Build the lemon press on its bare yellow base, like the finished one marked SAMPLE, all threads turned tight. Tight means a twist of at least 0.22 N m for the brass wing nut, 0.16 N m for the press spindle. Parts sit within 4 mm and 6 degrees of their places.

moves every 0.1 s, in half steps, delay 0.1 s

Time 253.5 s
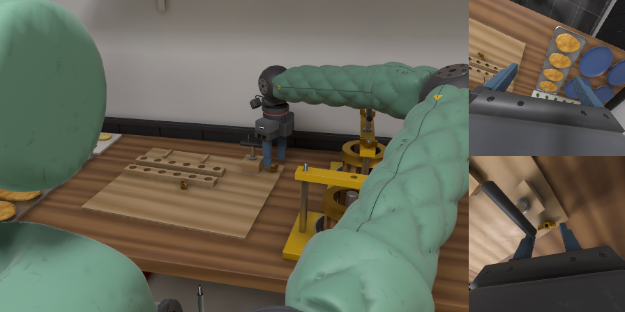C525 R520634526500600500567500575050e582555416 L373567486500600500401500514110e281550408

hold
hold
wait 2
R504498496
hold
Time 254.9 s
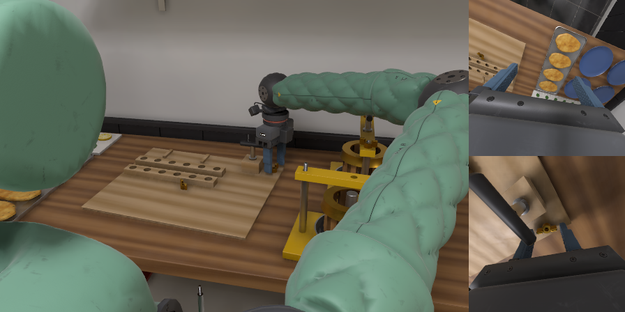C525 R520640525500600500562500579050e582558417 L373567486500600500401500514110e281550408

hold
R502496496500500500460
R502498498500500500460
R502498498500500500460
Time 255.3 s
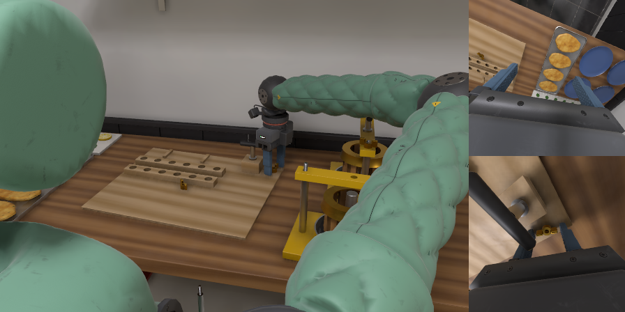C525 R520640525500600500562500579050e582558417 L373567486500600500401500514110e281550408

hold
R500496498500500500490
R500496498500500500490
R502496498500500500490
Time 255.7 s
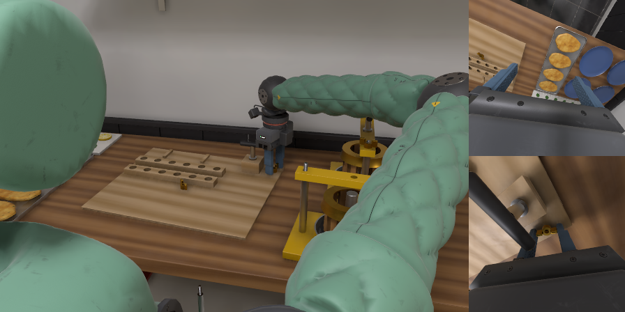C525 R520640525500600500562500579039e582558417 L373567486500600500401500514110e281550408

hold
hold
R500498496
hold
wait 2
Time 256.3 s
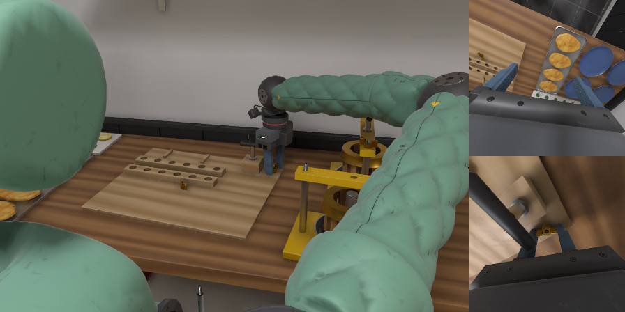C525 R520640525500600500562500579039e582558417 L373567486500600500401500514110e281550408

R502472496
R506446490
R520434467
R537438440
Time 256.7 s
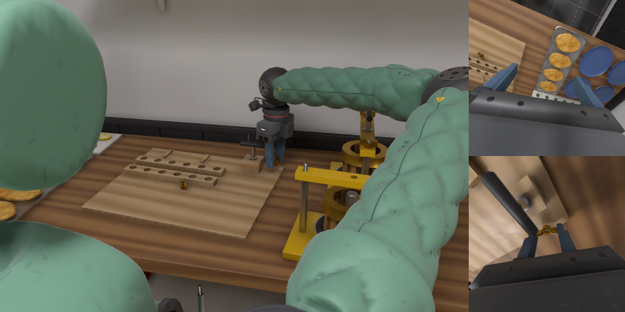C525 R522631522500600500562500579039e586554413 L373567486500600500401500514110e281550408

R550440420e555472445
R556444407500498500500e561474435
R557448405e561484431
R559448403498498500500e562488427
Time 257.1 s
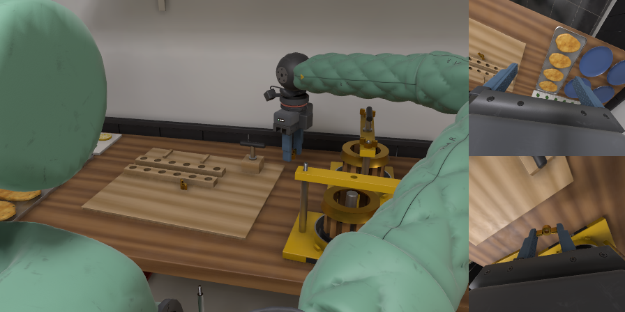C525 R533619504500600501561499579039e601547396 L373567486500600500401500514110e281550408

R557448403e558492427
R557448403498498500500e556494423
R559448403e554498418
R559448405e550502418
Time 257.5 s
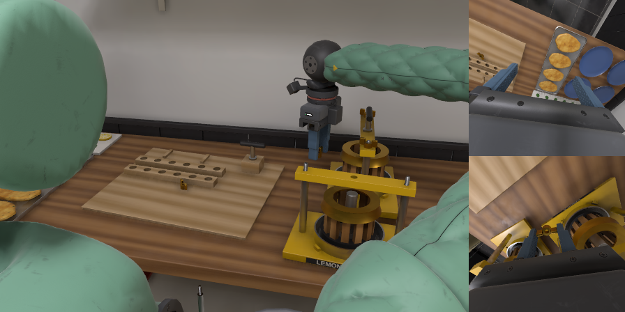C525 R544610486500600500560499580039e612545382 L373567486500600500401500514110e281550408

R557450403500498502500e546506416
R557448403e544510414
R559448403498498500500e540514416
R559448403e536516416
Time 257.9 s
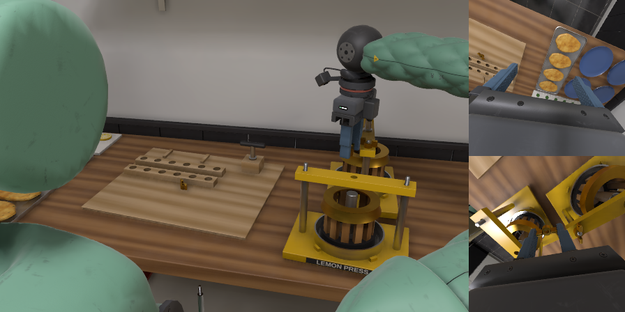C525 R557599465500600501559499581039e624546360 L373567486500600500401500514110e281550408

R557450403498498500500e532520415
R555448404
R548456416498498500500
R541466428
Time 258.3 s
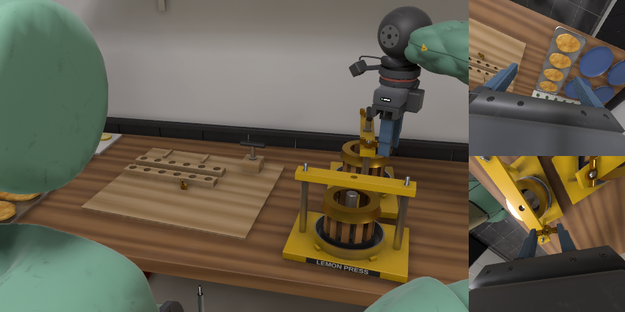C525 R570587442500600500558500582039e634553334 L374567486500600500401500514110e281550408

R528488451
R515512473
R507518488
R500514496
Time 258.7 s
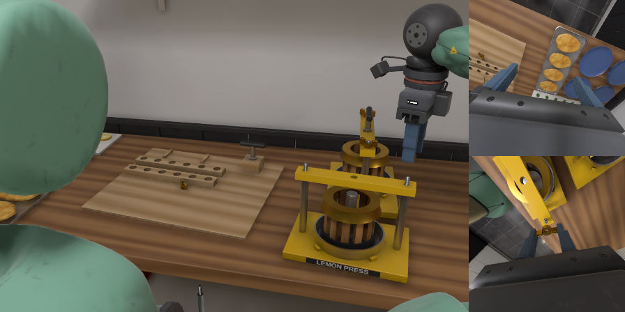C525 R575588435500600500557500582039e636557328 L374567486500600500401500514110e281550408

R498508496
R498504496
R498500498
R498500498
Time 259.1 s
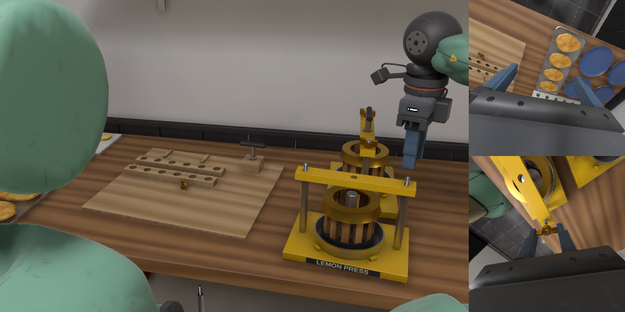C525 R575590435500600500558500582039e636558327 L374567486500600500401500514110e281550408

hold
hold
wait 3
R494496498
hold
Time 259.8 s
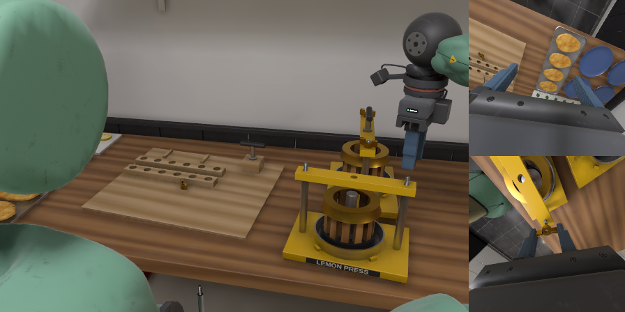C525 R575591435500600500558500582039e636558327 L374567486500600500401500514110e281550408

hold
hold
R498498498
R498502498
R498506496
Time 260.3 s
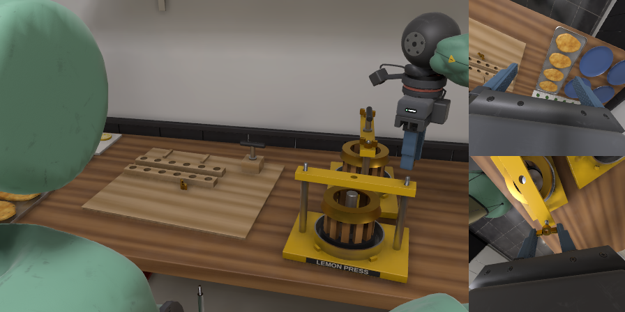C525 R574591435500600500558500582039e636559327 L374567486500600500401500514110e281550408

R498506496
R498506498
R498506498
R498508498e498492508
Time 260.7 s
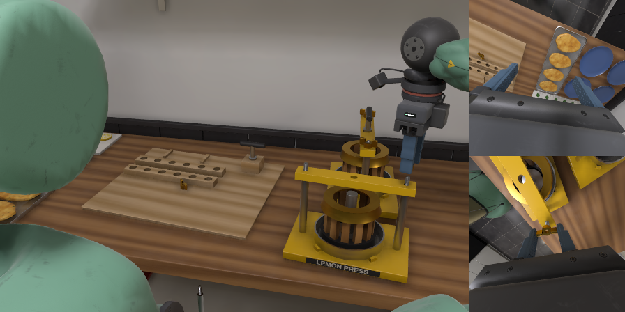C525 R574593435500600500558500582039e636559327 L374567486500600500401500514110e281550408

R500508498
R500506498
R498508498
R498506498
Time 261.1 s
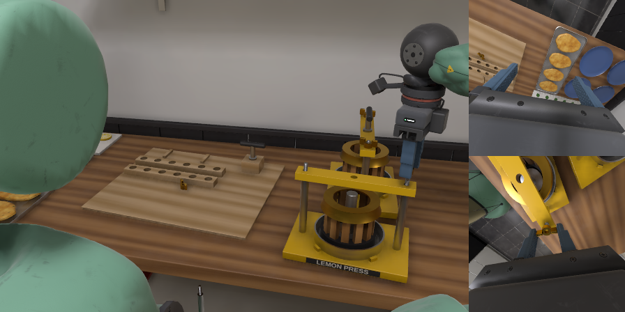C525 R574595435500600500558500582039e636559326 L374567486500600500401500514110e281550408

R498506498
R498506498
R498508498
R496510498
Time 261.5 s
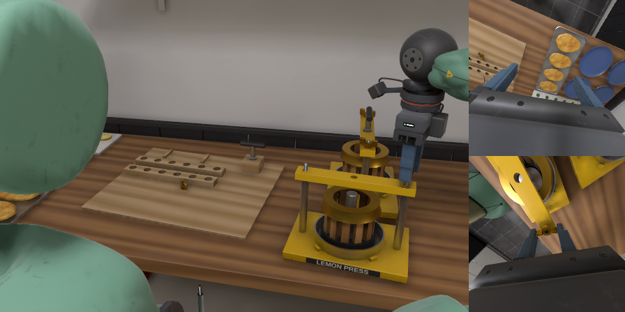C525 R574597435500600500558500582039e637560326 L374567486500600500401500514110e281550408

R496508498
R496504498
hold
R496498498
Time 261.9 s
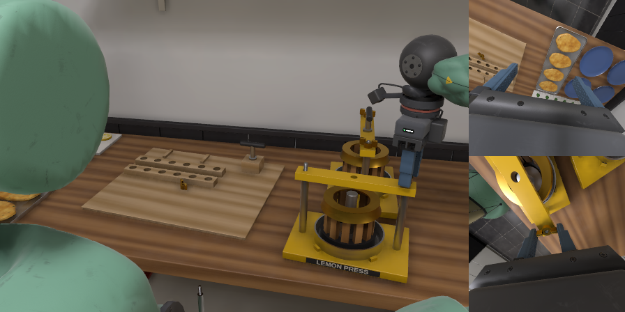C525 R575599435500600500558500582039e637561326 L374567486500600500401500514110e281550408

hold
hold
R496498498500540500500
R498498498500580500500
R498498498500596500500e498490508
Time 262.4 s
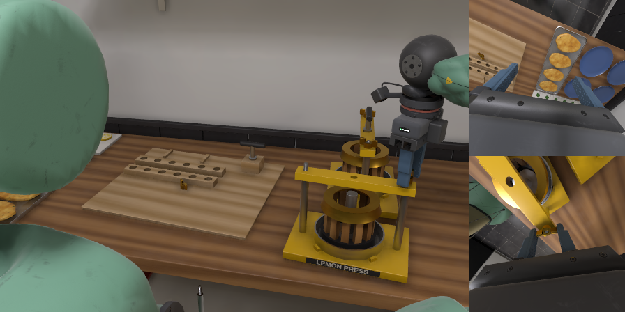C525 R574599435500600500579500561039e637561326 L374567486500600500401500514110e281550408

R498498498500596500500
R498498498500596500500
R498500498500598500500e495488512
R498500498500598500500
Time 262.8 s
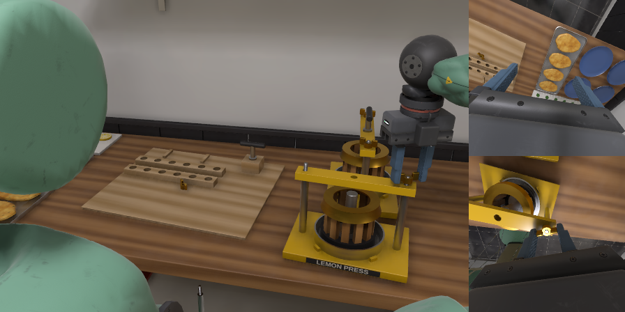C525 R574599435500600500600500502039e637560326 L374567486500600500401500514110e281550408

R498500498500594500500
R498500498500576500500
R498500498500558500511
R498500498500532500500
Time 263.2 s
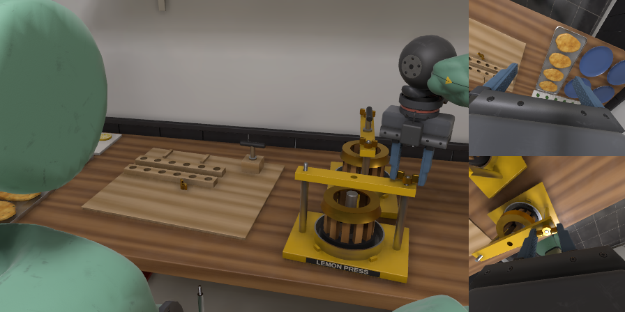C525 R574599435500600500581500442039e637559325 L374567486500600500401500514110e281550408

R498500498500510500500
hold
hold
hold
R494494494
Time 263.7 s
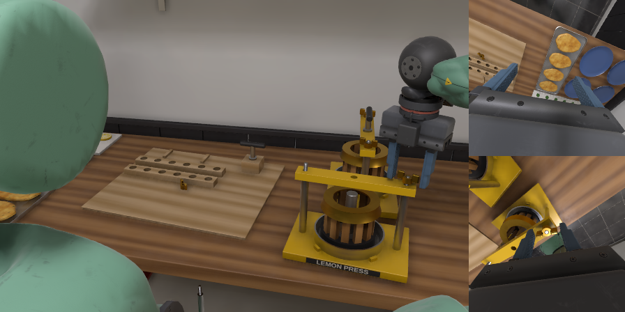C525 R574600435500600500576500435050e637560325 L374567486500600500401500514110e281550408

R488490489
R479488487500496500500e495484512
R471486489500492500500
R466484496500492500500
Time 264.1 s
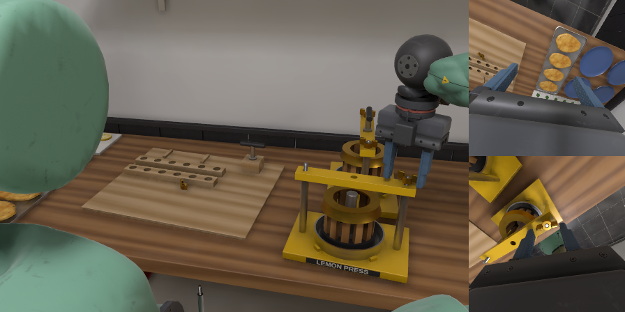C525 R570598433500600500578500437050e636558326 L374567486500600500401500514110e281550408

R468488506500492500500
R471492515500490500500
R477496519500490500500
R487496523500492500500
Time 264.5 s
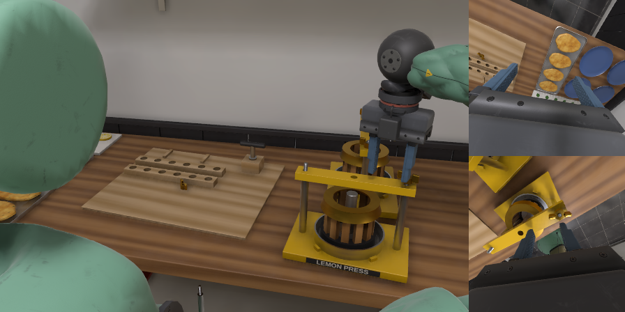C525 R564597436500600500582500442050e635554331 L374567486500600500401500514110e281550408

R497496528500492500500
R505498526500492500500
R513498525500490500500
R521498519502490500500e493490516
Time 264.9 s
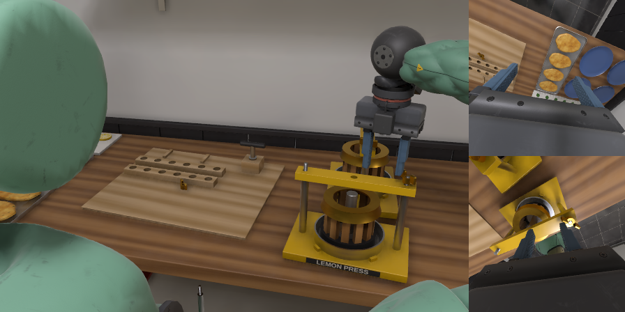C525 R564597441500600499585500447050e634553335 L374567486500600500401500514110e281550408

R527498511502492500500e498498506
R530496497500492500500e502506498
R531498483500490500500
R519498473502490498500
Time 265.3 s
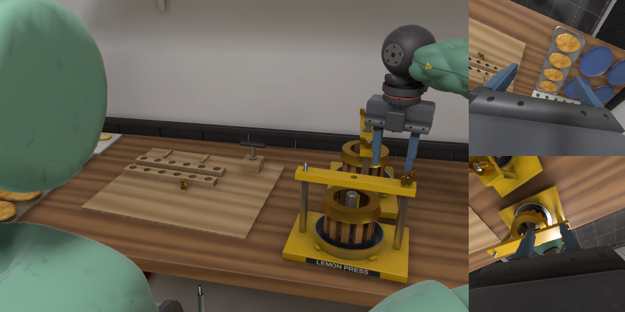C525 R570597443499600499588500453049e634553335 L373567486500600500401500514110e281550408

R510498464500492498500
R498496462500492500500
R488498465500490500500
R477498469500490500500
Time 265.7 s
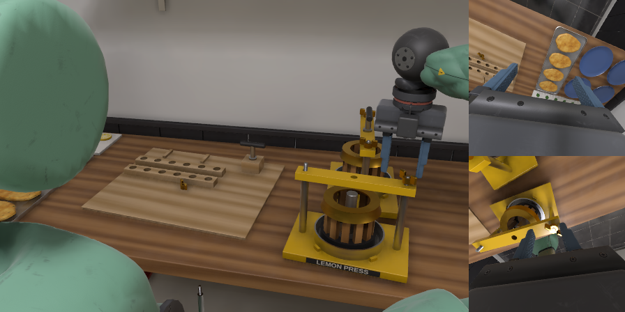C525 R571597436500600500592500460050e636558328 L374567486500600500401500514110e281550408

R471498475500492500500
R467496488500492500500
R466496504498492500500
R471496519498492500500e488472541
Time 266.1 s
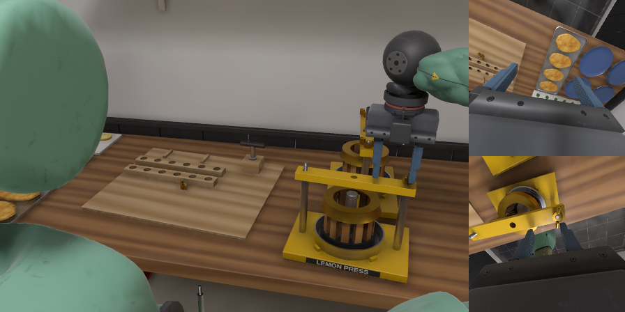C525 R565597433500600500594500466051e636557329 L374567486500600500401500514110e281550408

R481498527500490500500e488474539
R495496530502490500500
R505496526500492500500
R515498523500492500500
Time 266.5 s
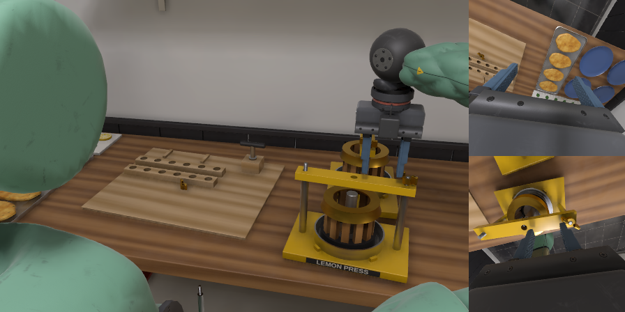C525 R563597438500600500596500472050e634553334 L374567486500600500401500514110e281550408

R521498519502490500500
R528498507502490500500
R532496492500492500500
R527498477500492500500
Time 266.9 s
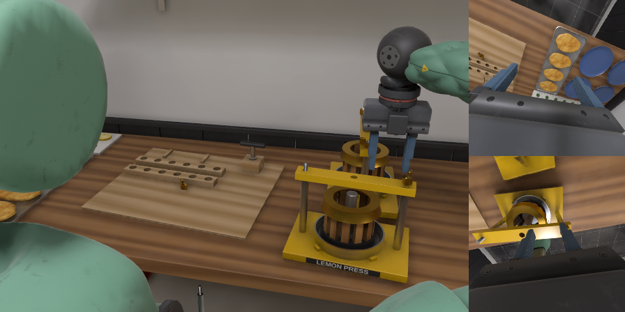C525 R568597442500600500598500479049e634554335 L373567486500600500401500514110e281550408

R518498467500490500500
R506498462500490500500
R498496462500492500500
R488496465500492498500
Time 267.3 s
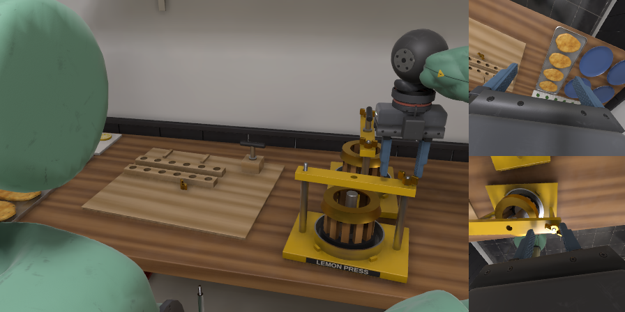C525 R571597434499600500599501486050e636559327 L374567486500600500401500514110e281550408

R479498471500490498500e500494496
R469498481500490500500
R464496494500492500500
R467496510500492500500
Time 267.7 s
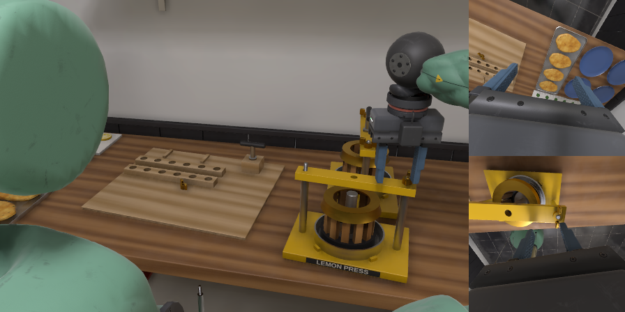C525 R566597431500600500600500493051e636558327 L374567486500600500401500514110e281550408

R475498521500492500500
R485498527500490500500
R497498528500490502500
R507496528500490502500
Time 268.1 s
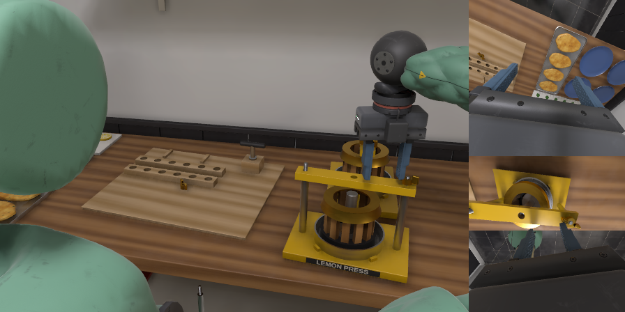C525 R562597435500600500600500499050e635555332 L374567486500600500401500514110e281550408

R515496523500492500500
R525498513502492500500
R532498500502490500500
R531498485500490500500
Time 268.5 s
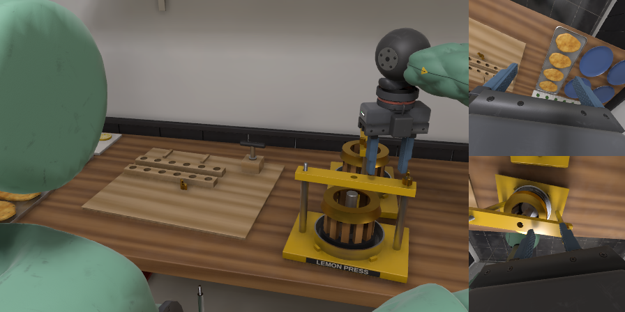C525 R567597439499600500600501507049e635556333 L373567486500600500401500514110e281550408

R525498473500492498500
R518498467500492498500e505508478
R508498464500492500500e505506478
R496496462500490500500
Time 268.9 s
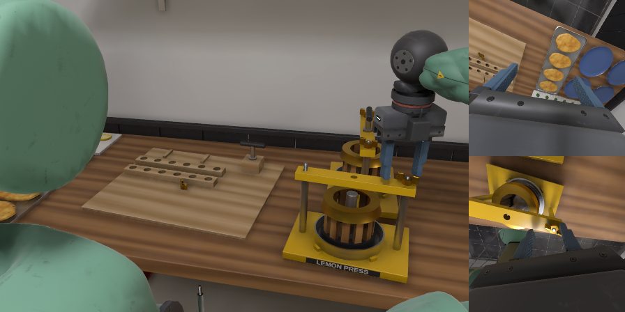C525 R571597434500600500599500514050e636559326 L374567486500600500401500514110e281550408

R486498463500490500500
R475498475500492500500
R469498488500492500500
R466498502498490500500
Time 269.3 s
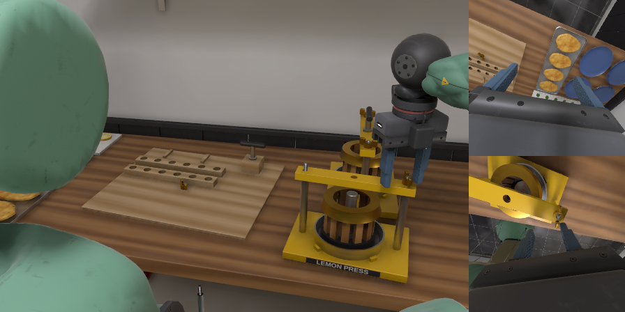C525 R567597428500600501598500521051e637560324 L374567486500600500401500514110e281550408

R469496515498490500500
R477496523500492500500
R487496525502492500500
R499496528500490500500
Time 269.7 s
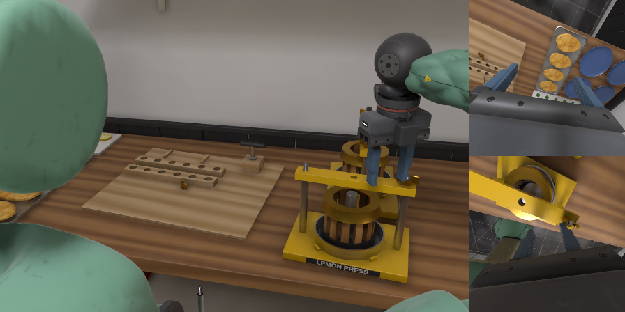C525 R563597433500600500596500527050e635557330 L374567486500600500401500514110e281550408

R509498528500490500500e493484526
R519498521502492500500
R530496507502492500500
R534496494500490500500
